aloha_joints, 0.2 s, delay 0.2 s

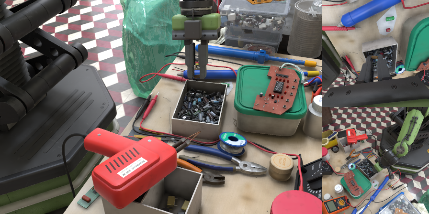R joints -27 103 4 46 27 29 95, 472 123 76, 13 -31 -94, 99 13 10, 16. Torso joints 16. Camera 664 -508 494, -32 72 -61, 92 38 -4
[-0.465, 1.797, 0.076, 0.807, 0.478, 0.499, 1.664, 0.17, 0.016]

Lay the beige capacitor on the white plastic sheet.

[-0.533, 1.778, 0.023, 0.898, 0.453, 0.370, 1.560, 0.10, 0.016]
